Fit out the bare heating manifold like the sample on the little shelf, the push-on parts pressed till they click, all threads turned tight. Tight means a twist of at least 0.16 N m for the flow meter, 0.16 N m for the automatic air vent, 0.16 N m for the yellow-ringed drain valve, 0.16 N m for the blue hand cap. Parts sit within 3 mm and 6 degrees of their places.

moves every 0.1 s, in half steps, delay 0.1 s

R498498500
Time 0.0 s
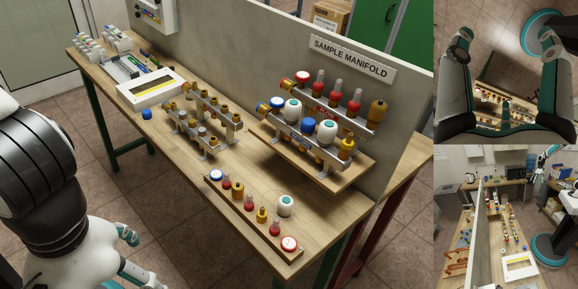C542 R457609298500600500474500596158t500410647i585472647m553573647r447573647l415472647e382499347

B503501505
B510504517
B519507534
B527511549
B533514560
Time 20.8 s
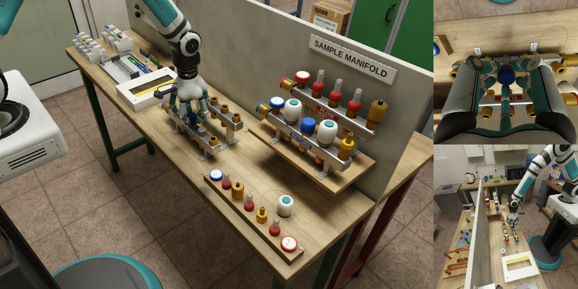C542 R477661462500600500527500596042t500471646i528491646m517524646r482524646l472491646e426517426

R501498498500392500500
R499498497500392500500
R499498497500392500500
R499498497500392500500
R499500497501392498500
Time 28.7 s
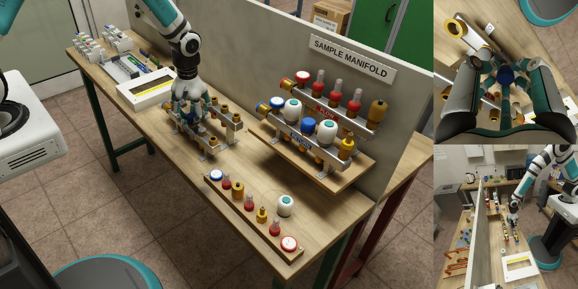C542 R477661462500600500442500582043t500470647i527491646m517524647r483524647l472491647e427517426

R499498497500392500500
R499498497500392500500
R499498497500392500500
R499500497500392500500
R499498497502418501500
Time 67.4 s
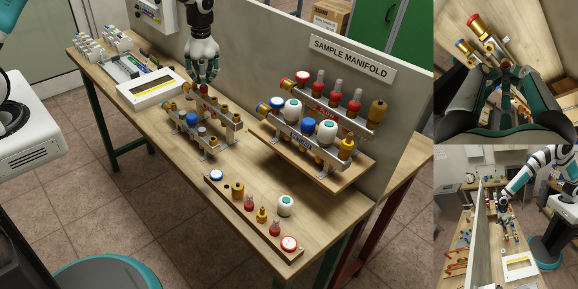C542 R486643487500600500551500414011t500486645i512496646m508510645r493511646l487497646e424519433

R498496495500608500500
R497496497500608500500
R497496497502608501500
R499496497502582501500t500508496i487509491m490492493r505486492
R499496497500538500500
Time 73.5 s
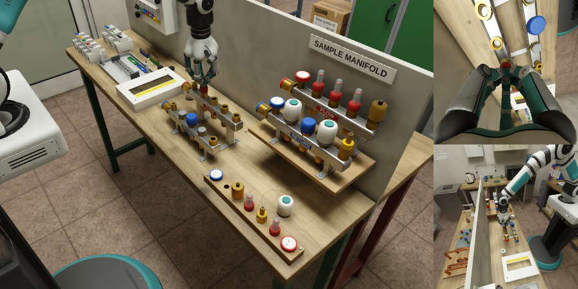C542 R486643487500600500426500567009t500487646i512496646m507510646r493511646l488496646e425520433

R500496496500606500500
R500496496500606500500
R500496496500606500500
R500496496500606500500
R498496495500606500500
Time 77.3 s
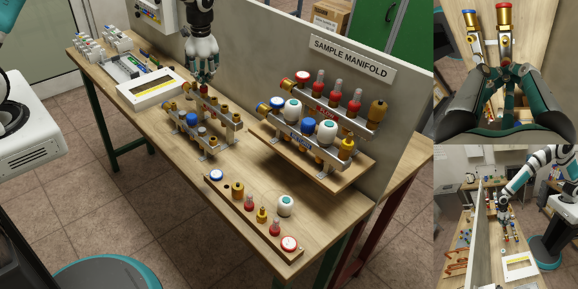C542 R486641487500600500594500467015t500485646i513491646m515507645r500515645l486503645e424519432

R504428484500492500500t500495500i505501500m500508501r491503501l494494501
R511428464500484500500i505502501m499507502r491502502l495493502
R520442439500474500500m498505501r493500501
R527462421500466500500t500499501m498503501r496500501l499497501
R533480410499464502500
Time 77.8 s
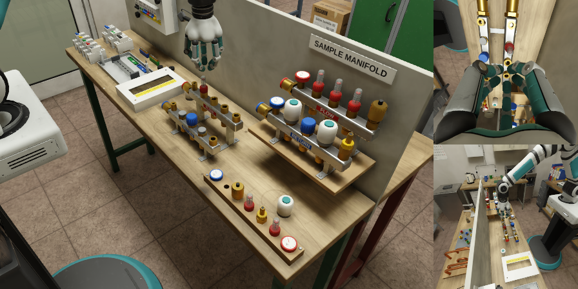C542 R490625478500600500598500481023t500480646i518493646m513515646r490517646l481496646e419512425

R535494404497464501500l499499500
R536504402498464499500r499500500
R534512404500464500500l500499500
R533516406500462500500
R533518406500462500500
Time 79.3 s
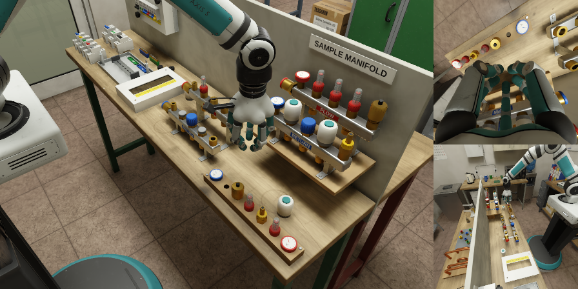C542 R518640405500600500567500574024t500480647i519493646m512516647r489517646l481494646e436516398

R531534411499462497500
R531536411501462498500
R530538413500464500500
R529540415498464499500
R528542419499466497500
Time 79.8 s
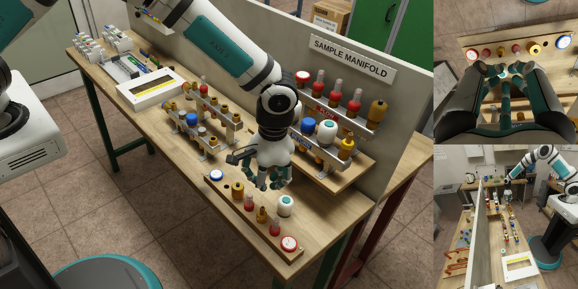C542 R527651381499600501539500592024t500480647i519493646m512516647r489517646l481494646e445525388

R523542432499474497500
R516540451498484499500
R508530473
R502518490
R496508499501500498500
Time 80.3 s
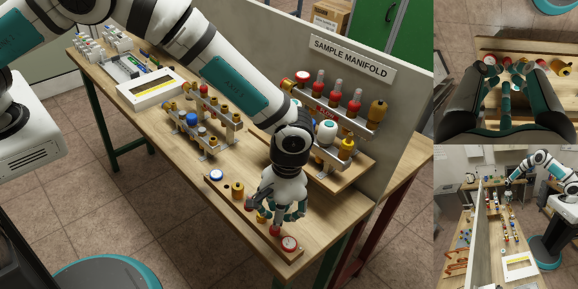C542 R532661368500600500523500597024t500480647i519493646m512516647r489517646l481494646e452536380

hold
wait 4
R497498501
R496500505
hold
hold
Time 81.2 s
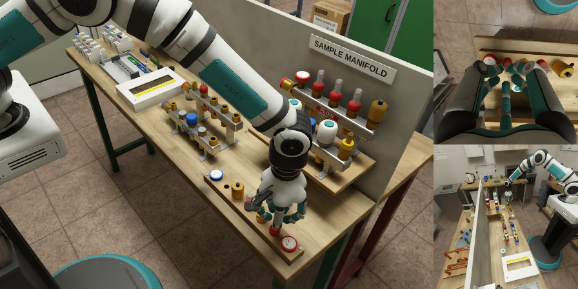C542 R532662368500600500523500597024t500480647i519493646m512516647r489517646l481494646e452536380

hold
R498508506
R498520510
R498532510
R499536504
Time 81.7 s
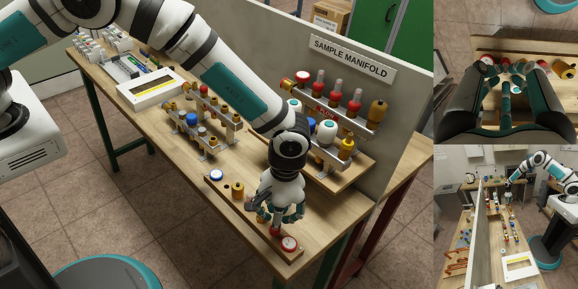C542 R532665369500600500523500597024t500480647i519493646m512516647r489517646l481494646e453538381

R496528500
R496518499
R498508499
hold
hold
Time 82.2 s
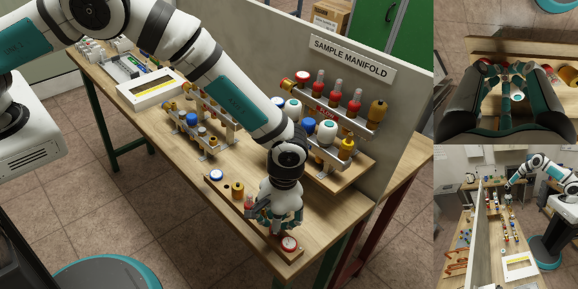C542 R532671370500600500523500597024t500480647i519493646m512516647r489517646l481494646e455542380

hold
R496496499500498500500t500504500i497501500m497497500r501498500l503501500
Rt500505500i496502500m497496500r502496500l504501500
R499498497500498500500t500505500i496502500m496496500l504501500
R499498497t500505500i495502500m496495500r502496500l504501500
R499498497500498500500t500504500i495502500r503496500l504502500
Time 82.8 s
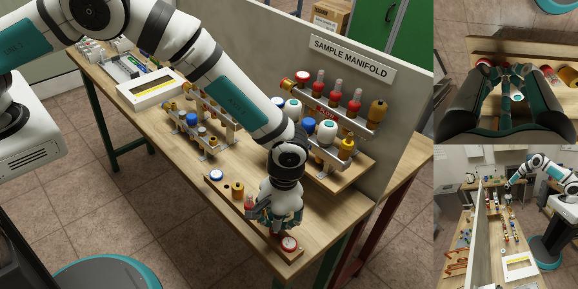C542 R532671369500600500521500598016t500485647i516495647m509513647r490513646l484495646e455542380

R498494499t500501500m499499499l504502500
R496478500500498500500t500504497i496501497m496494496r503497497l504501497
R495454502500496500500t500509495i490503493m492489492r506491493l510503493
R493426514498488499500t500513493i485505490m489485489r509487490l515505490
R488410532500480500500t500513493i485505490m489484488r510487490l516505490
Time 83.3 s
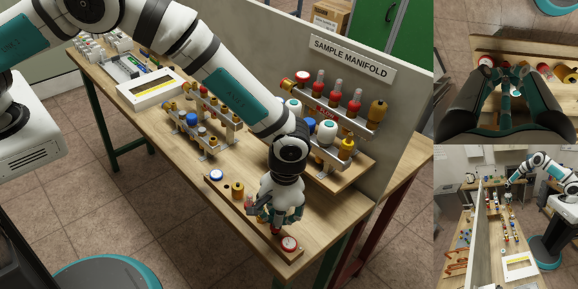C542 R532665369500600500519500598011t500487646i513496646m508511647r492511646l487495646e454539380

R479410556500472500500r510487490
R472422575500464500500
R467436588500462500500
R464446596500462500500
R463456599500462500500
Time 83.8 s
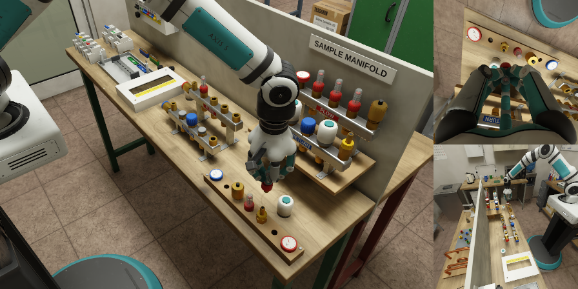C542 R526645387501600500489500599010t500487646i512496645m507511647r492511646l487496646e444524389

R462462601501464503500
R462470603501464503500
R462474603500462500500
R461476605500462500500
R461478605502464501500
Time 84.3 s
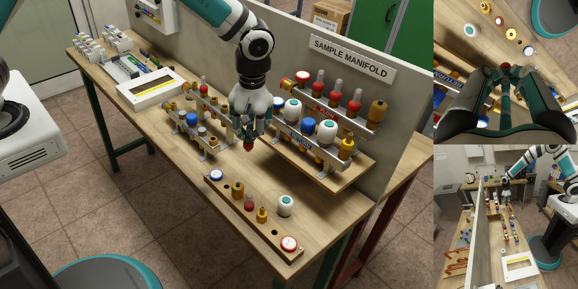C542 R516637415500600499456501590010t500487646i512496645m507511647r492511646l487496646e435515400

R461482605502464501500
R461484605502462501500
R461486605502462501500
R461490605500464500500
R463492606500464500500t500513492i486504491r509486490l515506490
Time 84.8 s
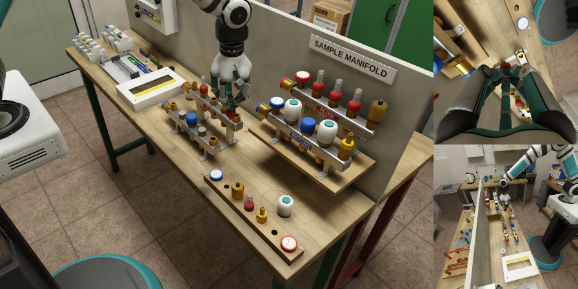C542 R506633443500600500428500570010t500487646i512496645m507511647r492511646l487496646e428512411

R463494606502462501500
R462498603502464501500
R464502598502466501500
R471510579502476501500
R480520554502486501500
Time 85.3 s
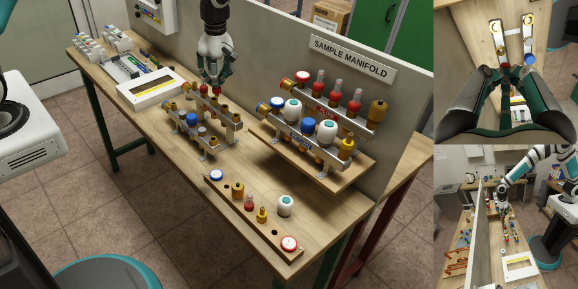C542 R496633471500600500410500543010t500488646i512496645m507511647r492511646l487496645e425514422

R491520524
R496514505
R500506496
R500500496
hold
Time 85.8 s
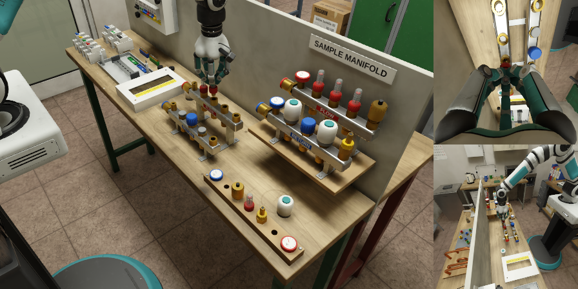C542 R494637476500600500408500540010t500488646i512496645m507511647r492511646l487496645e426517426

R499498497
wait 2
R500498496
R500498494
hold
Ri486504492m490483488l514506491
hold
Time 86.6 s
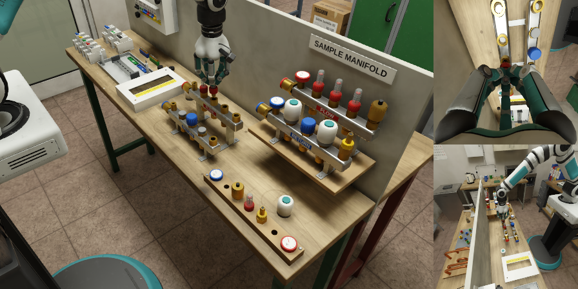C542 R495637476500600500408500540010t500488646i512496645m507511647r492511646l487496645e426517426

hold
R501512496
R501524496
R499528497
R499524497500508500500
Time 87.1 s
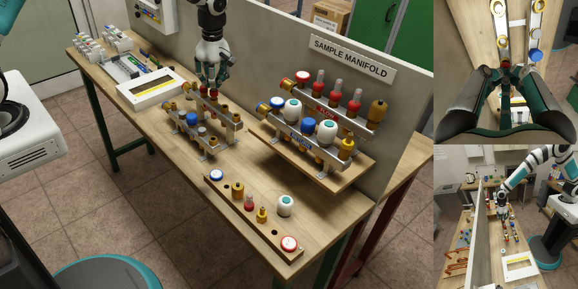C542 R495640475500600500408500540010t500488646i512496646m507511647r492511646l487496645e427518427

R499514497500544500500
R498504495498582499500
R500504496500602500500
R500504496500606500500
R500504496500606500500
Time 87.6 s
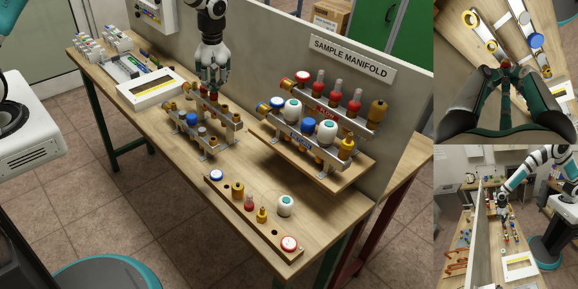C542 R495642476500600500446500584010t500488646i512496646m508511647r492512646l487496645e428519428

R500504496500606500500
R500504496500608500500
R500504494500608500500
R500504494500606500500
R500504494500606500500
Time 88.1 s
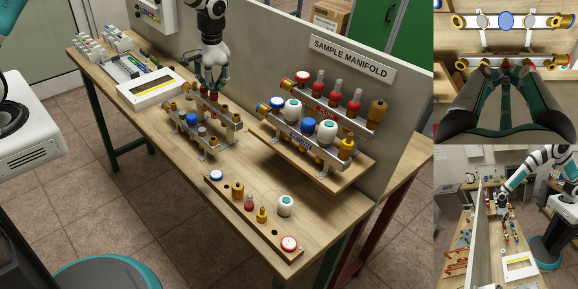C542 R495642476500600500538500592010t500488646i512496646m508511647r492512645l487496645e428519428

R500504494500608500500
R500504494500608500500
R500502494500608500500i487505492m488484488r508485490l514504492
R500502494500606500500
R500502494500606500500
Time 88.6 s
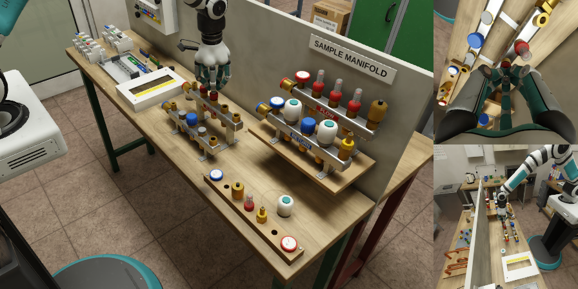C542 R495643476500600500598500521010t500487646i512496646m508510647r492511645l488496645e428519428

R500502494500608500500
R500502494500608500500
R500502494500606500500
R498502493500606500500
R498502493500608500500
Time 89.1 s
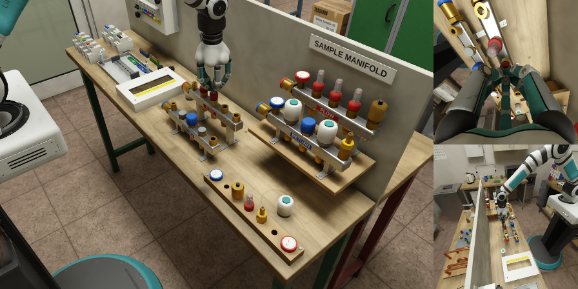C542 R495643476500600500573500431010t500487646i512496646m508510646r492511645l487496646e428519428

R498502493500608500500
R498502493500606500500
R498502493500606500500
R498502493500608500500
R498502493500608500500
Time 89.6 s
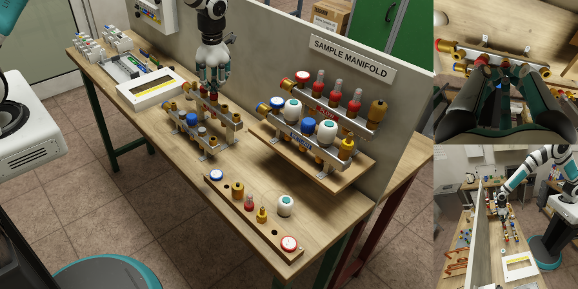C542 R495643476500600500485500401010t500487646i512496646m508510646r492511645l487495646e428519428

R498502493500600500500
R498502493499564502500
hold
R498502493500506500500
hold
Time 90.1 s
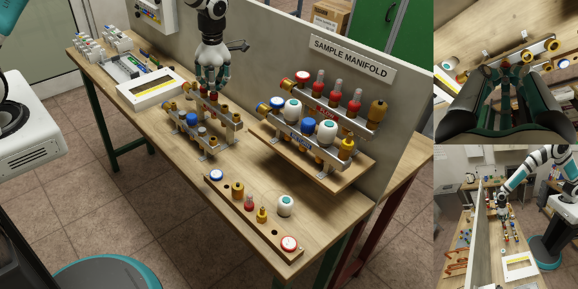C542 R495643476500600500433500425010t500487646i512496646m508510646r492511645l487495646e428519428

Ri487506492m488485488r507486491l515505491
Rt500511494i490505494m491489492r506490494l511504494
R498502493499498502500t500504498i497502498m497496497r502496498l504501498
Rt500499500i500499500m501500500r500501500l499500500
R498502495500498500500i501500500m501500500
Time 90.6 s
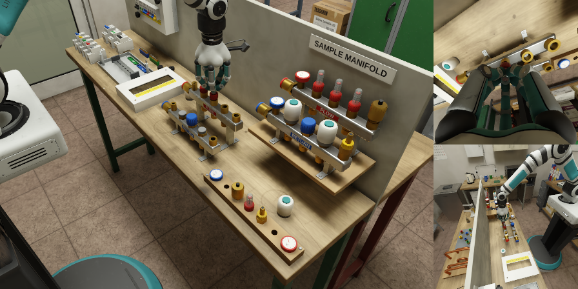C542 R495643476500600500433500425011t500486647i513496646m508511647r491511646l487495646e428519428

R500502496500490500500t500499500i501500500m501501500r500501500
R500502496500454500500r500501500l499500500
R500502496500416500500t500497500i503499500m502503500r498502500l497500500
R498500495500396500500t500496499i504499499r497504499l496499499
R500498496500392500500t500496499i503499500m502503500r498503500
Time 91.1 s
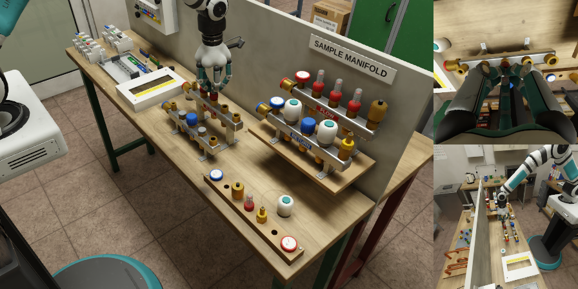C542 R495643476500600500460500408015t500484647i514495646m509512647r491513646l484494646e428519428

R499496497500392500500r500501500l499500500
R499496497500392500500t500499500i502500501m502502500r500500501
R499498497500392500500m501502500r500500501l500500501
R501498498500392500500r499501501l499500501
R501498498500392500500
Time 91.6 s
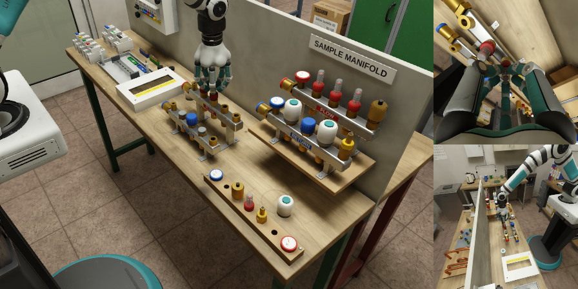C542 R495643475500600500563500422023t500480646i518494646m512516647r489515646l482494646e428519428

R499498497500392500500
R499498497500392500500
R499498497500392500500
R499498497500392500500
R499498497500392500500
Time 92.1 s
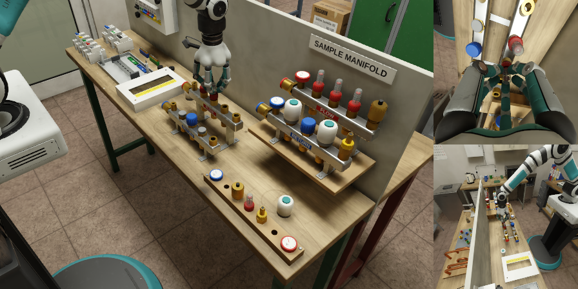C542 R495643475500600500599500510024t500480646i518494646m512516647r488516647l481494647e428519428

R499496497500392500500
R499496497500392500500
R499498497500392500500
R501498498500392500500
R501498498500392500500
